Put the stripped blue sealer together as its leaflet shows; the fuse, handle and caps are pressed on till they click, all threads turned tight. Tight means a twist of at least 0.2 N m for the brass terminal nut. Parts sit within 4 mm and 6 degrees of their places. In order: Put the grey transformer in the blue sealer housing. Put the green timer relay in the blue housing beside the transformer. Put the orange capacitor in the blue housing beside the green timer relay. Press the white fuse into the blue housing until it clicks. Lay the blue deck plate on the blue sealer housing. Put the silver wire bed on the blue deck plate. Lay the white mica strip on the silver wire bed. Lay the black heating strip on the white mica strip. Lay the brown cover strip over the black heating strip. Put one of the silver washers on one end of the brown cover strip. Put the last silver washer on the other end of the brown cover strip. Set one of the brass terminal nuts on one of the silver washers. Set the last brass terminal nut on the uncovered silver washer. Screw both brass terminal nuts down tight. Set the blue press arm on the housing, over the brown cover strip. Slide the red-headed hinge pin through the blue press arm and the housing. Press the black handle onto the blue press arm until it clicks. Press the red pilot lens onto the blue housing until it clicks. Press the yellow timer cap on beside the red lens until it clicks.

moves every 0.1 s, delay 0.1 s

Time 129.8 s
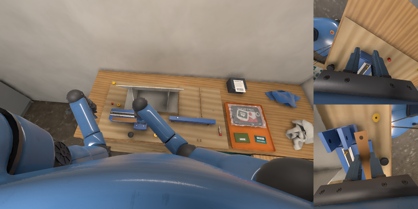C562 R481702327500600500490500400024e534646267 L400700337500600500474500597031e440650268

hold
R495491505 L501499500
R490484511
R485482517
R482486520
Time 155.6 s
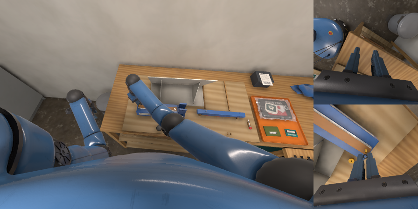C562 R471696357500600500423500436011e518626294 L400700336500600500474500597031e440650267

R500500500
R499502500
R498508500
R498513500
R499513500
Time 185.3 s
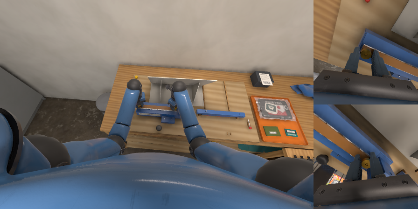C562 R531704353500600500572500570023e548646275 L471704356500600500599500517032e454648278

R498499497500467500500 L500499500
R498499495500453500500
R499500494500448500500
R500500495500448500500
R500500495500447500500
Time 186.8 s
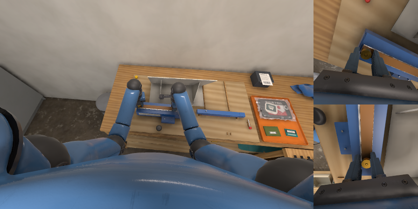C562 R530704350500600500502500600025e549646273 L471703356500600500599500517032e454648278

R502499505501550500510
R502499503501538500504
R501499502500525500500
R501500501500512500500
hold
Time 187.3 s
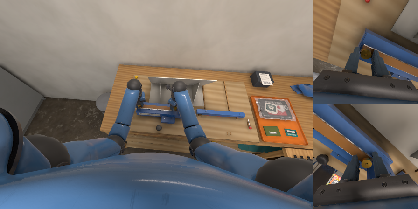C562 R531703353500600500572501569035e549646275 L471703356500600500599500517032e454648278

hold
hold
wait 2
R499499499500492500500 L500500500500492500500
R498499498500482500500 L500500500500481500500
R498500497500467500500 L500500501500465500500
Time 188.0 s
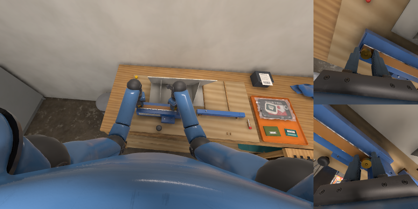C562 R531703353500600500571500571029e549646275 L471703356500600500598500522032e454648278

R498500496500454500500 L501499501500451500500
R498500495500448500500 L501499500500446500500
R499500495500447500500 L501500500500445500500
R501499495500447500500 L500500500500444500500
R502499495500450500500 L500500501500444500500
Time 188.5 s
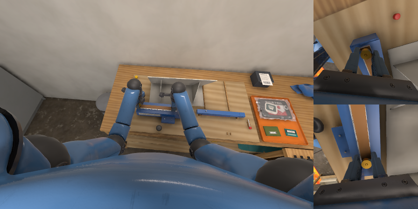C562 R530704350500600500495500600029e549646273 L471703356500600500546500589032e454648278

R502500496500462500500 L500500501500445500500
R501500498500477500491 L500500501500445500500
R500500499500496500500 L500500500500444500500
R499500501500514500500 L499500500500444500500
R499500503500532500500 L499499500500445500500
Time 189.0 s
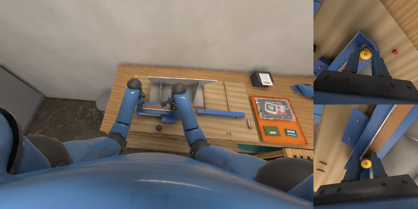C562 R530703349500600500443500582029e549647271 L471703357500600500445500583032e454648279

R499500504500546500500 L499499500500445500500
R499500505500552500500 L499500501500444500500
R500500505500553500500 L499500501500447500500
R501500505500553500496 L500500500500460500500
R502500505500551500500 L500500499500476500487
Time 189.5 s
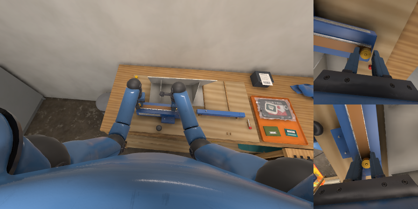C562 R530704351500600500521500598023e548646273 L471703357500600500400500494032e454648279

R502500503500539500500 L500500499500496500500
R501500502500523500510 L500500500500515500500
R500500500500504500506 L501500500500534500500
R499499499500486500500 L501499500500548500500
R498499497500467500500 L501500500500554500500
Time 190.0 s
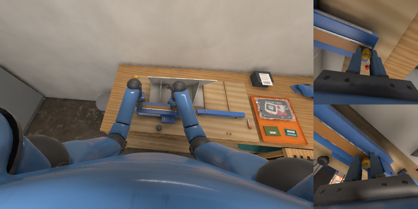C562 R531704353500600500571500571030e548646275 L471703357500600500400500500024e454648279

R498500496500453500500 L501500499500556500495
R498500495500448500500 L500499499500556500500
R499500495500447500500 L500499499500556500500
R501500494500447500500 L500499499500555500500
R501499495500450500500 L500499499500555500500
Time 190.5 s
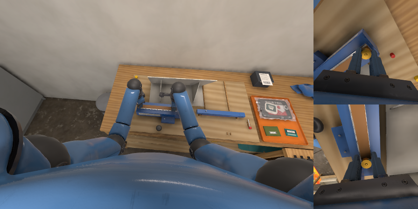C562 R530704350500600500495500600029e548646273 L471704357500600500451500587023e454648278

R501499496500462500500 L499500499500556500500
R501500498500477500490 L499500499500556500500
R500500500500496500500 L499500499500556500500
R499500501500514500500 L499499499500555500500
R498500503500532500500 L499499500500555500500
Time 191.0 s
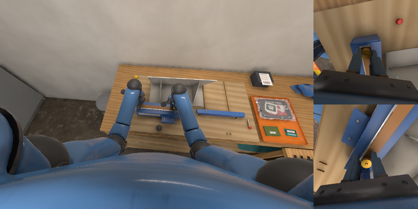C562 R530703349500600500443500582029e549647271 L471704356500600500552500586023e454648278

R498500504500546500500 L499499500500553500510
R499500505500552500500 L499499500500541500509
R500500505500553500500 L499499500501526500500
R501500505500553500494 L499499500501513500500
R502500505500550500500
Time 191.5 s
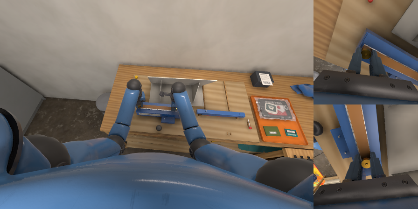C562 R530704351500600500521500598024e548646273 L471704356500600500598500520024e454648277

R502500503500539500500 L500500500
R501500502500523500510
R500500500500504500505
R499500499501486500500
R498500497500467500500
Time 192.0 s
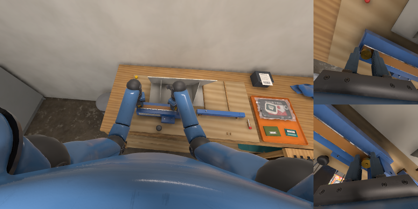C562 R531704352500600499571500571024e548646275 L471703356500600500599500516032e454648277

R497500496500454500500
R498499495500449500500
R500499495500447500500
R501500495500447500500
R501500495500449500500
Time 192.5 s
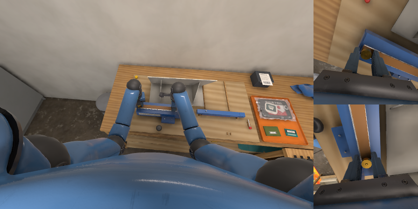C562 R530703350500600500495500600029e549646273 L471703356500600500599500516032e454648277

R501500496500461500500
R501500498499477500490
R500500499499497500500
R499500501500514500500
R498500503501532500500
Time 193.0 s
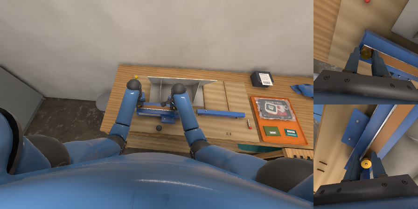C562 R530704349500600499443501582025e549647272 L471703356500600500599500516032e454648278

R498500505500546500500
R499500505500552500494
R500500505501553500500
R501500505501553500500
R502500505501551500510
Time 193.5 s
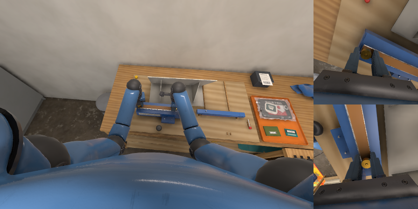C562 R530704351500600499521501598025e548646274 L471704356500600500599500516032e454648277

R502500503501539500504
R501500502501524500500
R500500501500512500500
hold
R500499500
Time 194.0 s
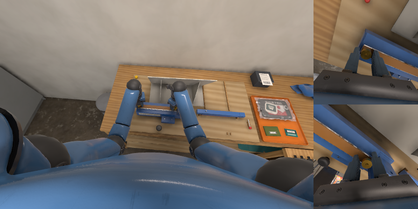C562 R531704353500600499574500567029e548646275 L471703356500600500599500516032e454648278

hold
hold
hold
R500500499501492500500 L500500500500491500500
R499500498501481500500 L501500500500480500500
R498500497500467500500 L501500500500465500500
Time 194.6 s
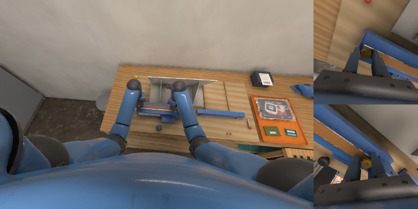C562 R531704353500600500571500570029e549646275 L471704356500600500598500522032e454648278

R498500496500454500500 L501499500500452500500
R499499495500448500500 L501499500500446500500
R500499494500447500500 L500500501500445500500
R501500495500447500500 L500500501500445500500
R501500495500450500500 L500500501500444500500
